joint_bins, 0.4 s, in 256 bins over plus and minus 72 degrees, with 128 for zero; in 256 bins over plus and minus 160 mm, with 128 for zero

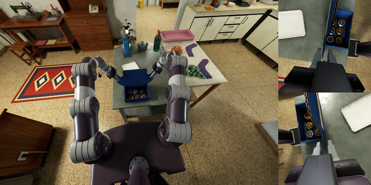R joints 16 65 0 60 -150 -66 62, 589 -231 201, 1 47 -88, 100 -4 -1, 24. L joints 0 65 -4 65 -147 -60 69, 598 80 206, -2 -47 -88, -100 5 -1, 24. Torso joints 798. Base. Camera 13 -13 859, 52 -9 -85, -17 -99 0

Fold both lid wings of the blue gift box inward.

127 129 129 128 129 130 128 49 127 130 129 127 129 130 128 49 128 128 128 128
